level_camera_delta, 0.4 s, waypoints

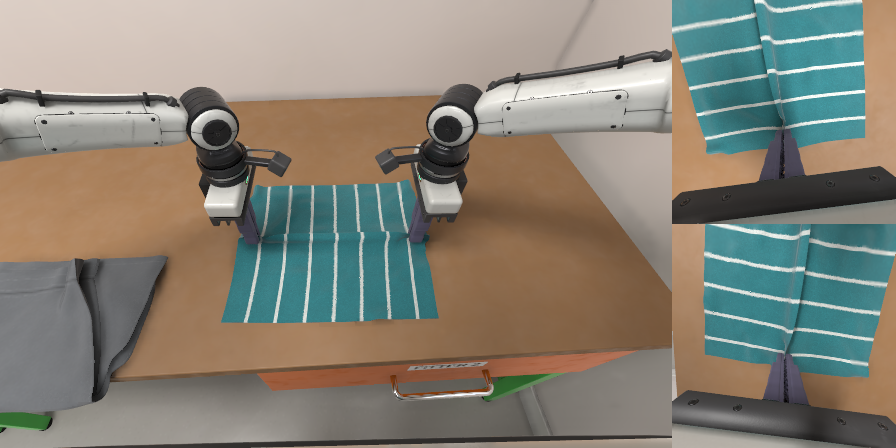R 155 491 350, 0 100 0, -1 0 100, 3. L -162 491 346, 0 100 1, 1 1 -100, 3. Base. Head -1 53. Camera 1323, 0 80 61, 100 0 0

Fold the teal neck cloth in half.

R501464500500500500503 L499464501499500500502 B500500500
